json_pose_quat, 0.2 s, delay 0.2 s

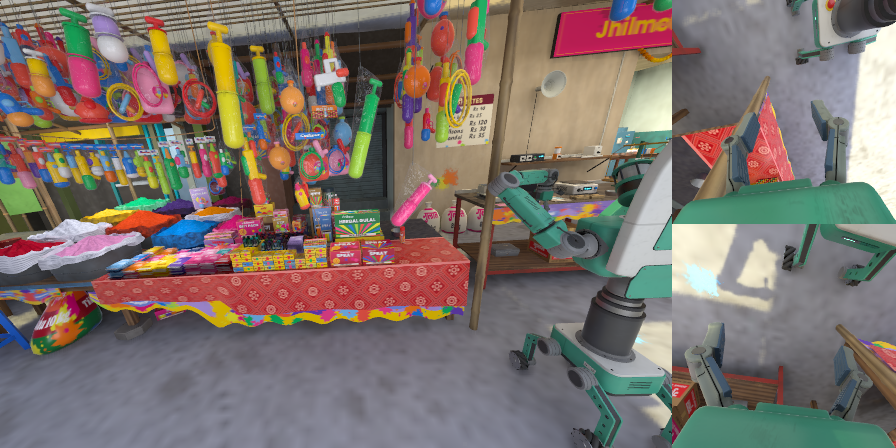R 351 -195 75, 0 1 -100, 0 100 1, 116. L 369 130 395, -1 0 -100, -100 0 1, 64. Base. Camera -927 1229 829, 95 6 -31, 4 -100 -8
{"right": {"position": [0.351, -0.195, 0.075], "rotation": [0.001, 0.000, -1.000, -0.003], "gripper": 0.116}, "left": {"position": [0.369, 0.130, 0.395], "rotation": [0.001, 0.707, -0.707, -0.003], "gripper": 0.064}, "base": [0.000, 0.000, 0.000]}

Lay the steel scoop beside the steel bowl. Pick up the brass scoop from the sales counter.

{"right": {"position": [0.351, -0.193, 0.075], "rotation": [0.001, 0.000, -1.000, -0.002]}, "left": {"position": [0.370, 0.133, 0.395], "rotation": [0.002, 0.707, -0.707, -0.002]}, "base": [0.002, -0.024, 0.008]}
